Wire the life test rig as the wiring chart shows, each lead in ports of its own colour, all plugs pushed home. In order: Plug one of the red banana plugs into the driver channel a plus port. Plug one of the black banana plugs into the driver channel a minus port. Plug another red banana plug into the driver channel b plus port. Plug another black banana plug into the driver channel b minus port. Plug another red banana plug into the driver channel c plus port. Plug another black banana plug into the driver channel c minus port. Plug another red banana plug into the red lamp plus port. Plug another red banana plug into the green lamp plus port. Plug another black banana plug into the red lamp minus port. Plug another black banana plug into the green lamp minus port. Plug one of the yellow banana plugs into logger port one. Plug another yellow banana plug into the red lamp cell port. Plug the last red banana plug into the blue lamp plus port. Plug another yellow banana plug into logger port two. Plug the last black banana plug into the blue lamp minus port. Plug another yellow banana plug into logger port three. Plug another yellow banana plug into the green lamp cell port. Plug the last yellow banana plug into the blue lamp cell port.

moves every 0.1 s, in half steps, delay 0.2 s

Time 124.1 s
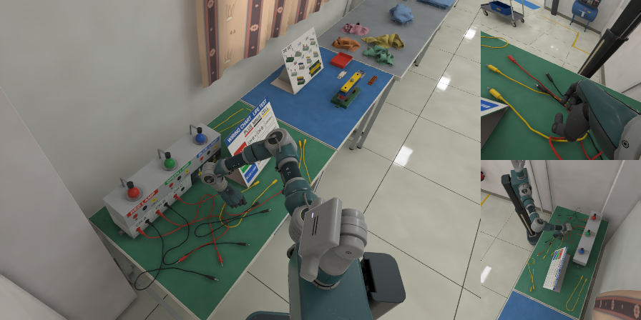C549 R515796445520595526571504430011t518529606i517565608m506544574r490540566l478539559e549703443

R566512496503536490500
R563510495505536491500
R559512494505536491500
R552512494503534490500
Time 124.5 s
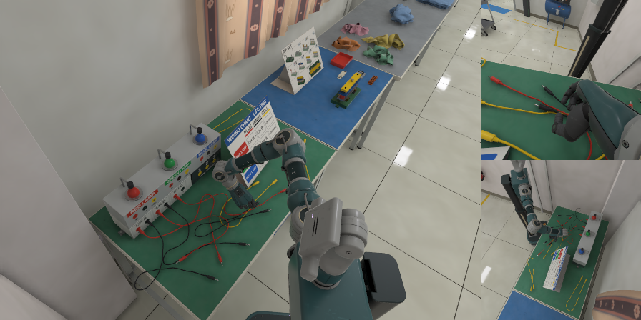C549 R529799445533592521551502414011t518529606i517565608m506544574r490540566l478539559e558703443

R540510494502530492500
R527508496500526494500
R516508497499520496500
R509506497499514497500
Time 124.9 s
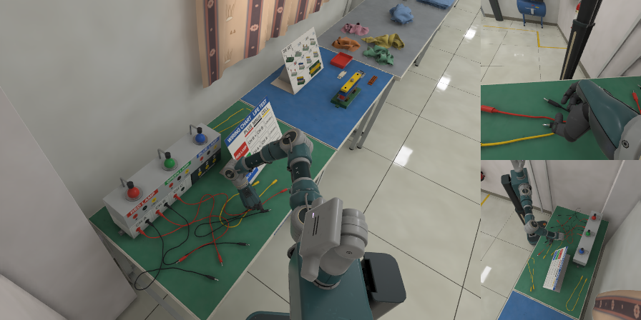C549 R538802443542590515531501405011t518529606i517565608m506544574r490540566l478539559e562703443

hold
hold
hold
R507504492500498500500
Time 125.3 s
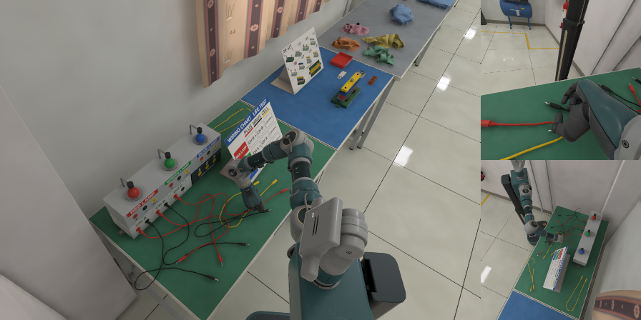C549 R539802443544589511525500403011t518529606i517565608m506544574r490540566l478539559e561703443

R511512485
R515518480500496500500
R516522478
R514526482
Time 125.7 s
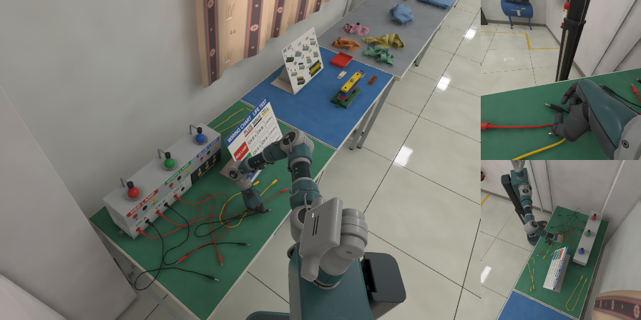C549 R541805441544589512527500404011t518529606i517565608m506544574r490540566l478539559e561703443

R511528485500498500500
R507526492
R504522495
R501516496
